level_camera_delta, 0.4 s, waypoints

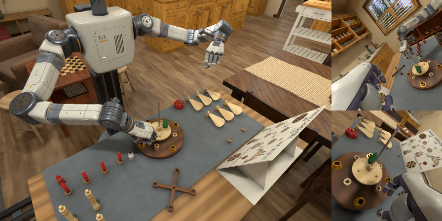R -82 627 493, -2 100 3, 96 1 28, 39, tips 15 20 125, 24 73 126, 6 73 125, -10 40 66, -21 39 60. L 206 455 796, -17 91 -37, 37 41 83, 18, tips 17 -24 107, 17 -70 108, 7 -44 74, -10 -40 66, -21 -39 59. Base. Camera 746, 1 68 74, 100 -2 0

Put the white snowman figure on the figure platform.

R436532483497547498501t500500500i500500500m500500501r500500499l500500500 L500500500500500500501t500500500i499500499m500500499r500500500l500500500
